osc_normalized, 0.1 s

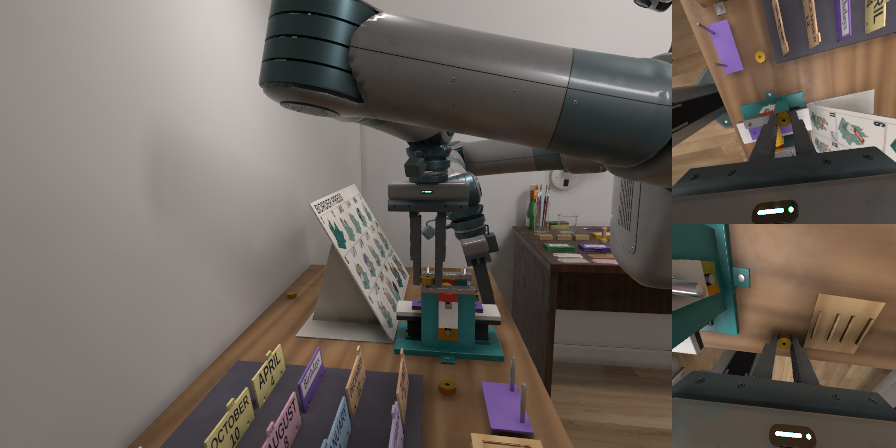R 328 -124 16, -25 -4 -97, 17 -99 0, 25. L 421 79 138, 0 0 -100, 100 10 0, 24. Camera 281 793 363, 39 -90 -17, -92 -39 -3

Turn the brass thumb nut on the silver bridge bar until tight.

[0.000, 0.000, 0.000, 0.000, 0.000, 0.000, 1.00, 0.004, 0.005, 0.000, 0.000, -0.001, 0.327, 0.46]
